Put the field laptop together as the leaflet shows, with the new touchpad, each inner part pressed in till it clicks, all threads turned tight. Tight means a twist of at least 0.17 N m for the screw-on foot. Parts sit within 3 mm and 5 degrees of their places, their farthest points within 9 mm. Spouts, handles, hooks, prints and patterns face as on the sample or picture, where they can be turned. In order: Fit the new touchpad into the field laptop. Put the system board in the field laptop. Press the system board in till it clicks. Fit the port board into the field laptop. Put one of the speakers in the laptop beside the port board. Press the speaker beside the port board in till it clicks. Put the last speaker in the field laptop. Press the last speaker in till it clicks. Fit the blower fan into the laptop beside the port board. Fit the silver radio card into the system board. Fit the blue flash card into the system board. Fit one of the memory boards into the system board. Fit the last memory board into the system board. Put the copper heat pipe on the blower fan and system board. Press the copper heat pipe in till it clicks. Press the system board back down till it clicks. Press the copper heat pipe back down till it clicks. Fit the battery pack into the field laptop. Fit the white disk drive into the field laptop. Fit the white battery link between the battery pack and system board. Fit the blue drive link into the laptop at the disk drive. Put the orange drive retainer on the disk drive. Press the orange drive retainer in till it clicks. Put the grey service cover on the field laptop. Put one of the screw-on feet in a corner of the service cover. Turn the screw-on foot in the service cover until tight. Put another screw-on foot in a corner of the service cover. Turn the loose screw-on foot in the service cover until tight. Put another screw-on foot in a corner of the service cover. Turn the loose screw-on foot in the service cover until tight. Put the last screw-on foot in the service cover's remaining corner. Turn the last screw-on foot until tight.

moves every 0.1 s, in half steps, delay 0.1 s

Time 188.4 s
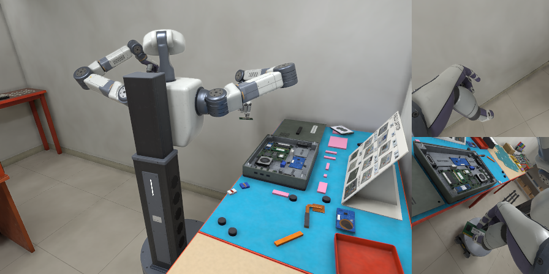C525 R555628586500600500491500400007t515531625i516560626m507545563r490542556l478541551e589565545 L421584661500600500445500417051t515498625i515408625m506457575r490460566l478461559e337568604

B500500421
B500500422
B500500425
B500500431
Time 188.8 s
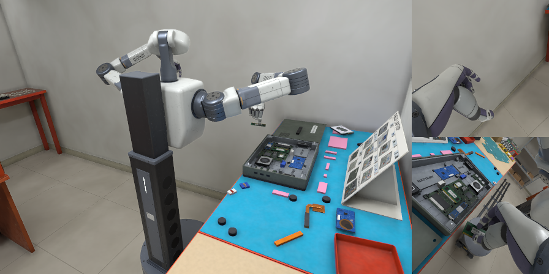C525 R567628561500600500469500405007t515531625i516560626m507545563r490542556l478541551e591565514 L453584664499600500427499431051t515498625i515408625m506457575r490460566l478461559e358568627

B500500439
B500500449
B500500461
B500500474
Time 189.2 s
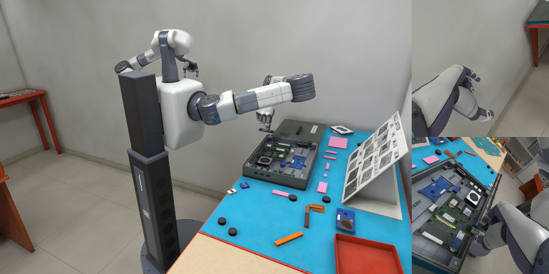C525 R572628541500600500453500412007t515531625i516560626m507545563r490542556l478541551e587565489 L477584662499600500417499444051t515498625i515408625m506457575r490460566l478461559e379568643

B500500488
hold
hold
hold
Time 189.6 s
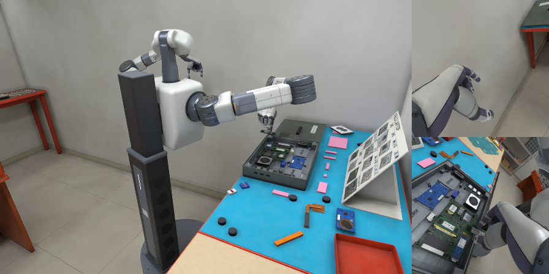C525 R572628537500600500450500413007t515531625i516560626m507545563r490542556l478541551e586565483 L482584661500600500415500447051t515498625i515408625m506457575r490460566l478461559e385568646

hold
hold
R520508502
R546520506
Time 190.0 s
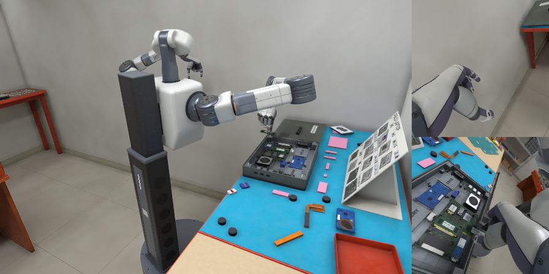C525 R573628537500600500451500413007t515531625i516560626m507545563r490542556l478541551e586566483 L482584661500600500415500447051t515498625i515408625m506457575r490460566l478461559e385568646

R576540508
R590556511
R580558509e506524524
R560548507e504514524
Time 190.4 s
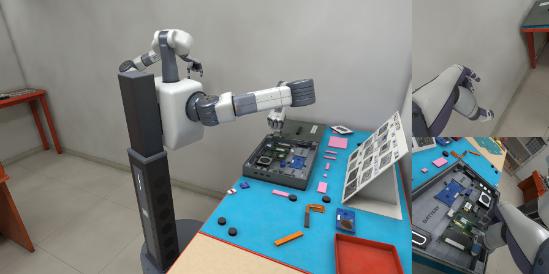C525 R587636539500600500450500413007t515531625i516560626m507545563r490542556l478541551e587569485 L482584661500600500415500447051t515498625i515408625m506457575r490460566l478461559e385568646

R532526503e502508514
hold
hold
hold
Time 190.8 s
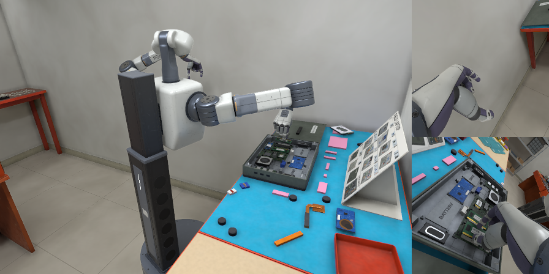C525 R592641539500600500450500413007t515531625i516560626m507545563r490542556l478541551e587572488 L482584661500600500415500447051t515498625i515408625m506457575r490460566l478461559e385568646

R500500500
hold
hold
R501500502
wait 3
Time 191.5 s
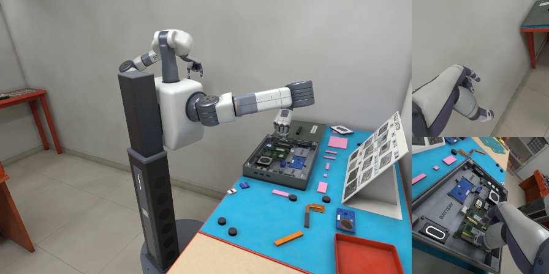C525 R593641540500600500450500413007t515531625i516560626m507545563r490542556l478541551e587572488 L482584661500600500415500447051t515498625i515408625m506457575r490460566l478461559e385568646

R497510499
R497520497500502500500
R498532496
R499536498
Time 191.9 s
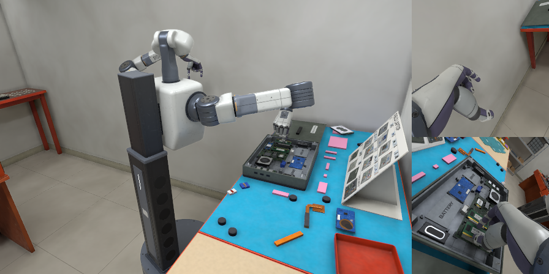C525 R592644539500600500450500414007t515531625i516560626m507545563r490542556l478541551e587573488 L482584661500600500415500447051t515498625i515408625m506457575r490460566l478461559e385568646

R500530500
R500518500
hold
R500506500
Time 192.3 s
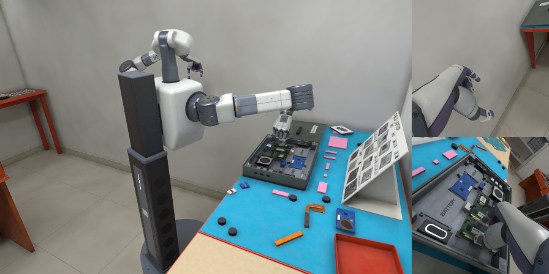C525 R592647539500600500450500414007t515531625i516560626m507545563r490542556l478541551e588575489 L482584661500600500415500447051t515498625i515408625m506457575r490460566l478461559e385568646

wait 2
R500510500
R500516500
R500520500
R500526500
R500530500499500503500
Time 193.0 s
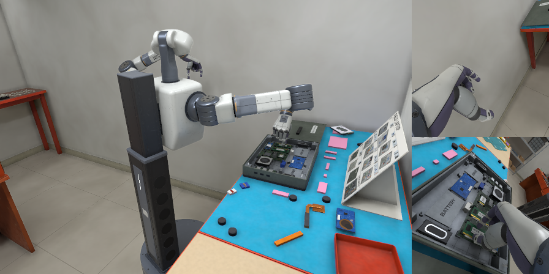C525 R592648539501600500450501414007t515530625i516560625m507545563r490542556l478541551e588575489 L481583661500600500415500447051t515498625i515408625m506457575r490460566l478461559e385568646

R500534500
hold
hold
R501524502r499501500
R501516502t501510497i501493498m500500502r500500501l500500501e500498504
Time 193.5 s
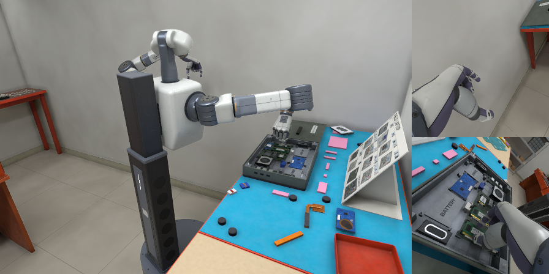C525 R592648539501600500450500414008t515530625i516560625m507545563r490542556l478541551e588576489 L481584661500600500415500447051t515498625i515408625m506457575r490460566l478461559e385568646

R501496502t500502499i499502500m500499503r500499503l501498505
R500474500t500496499i499507500m500499509r500498508
R501444497500508500500t500495500i499508500m500499506r500499505l501498506
R502424495500520500500
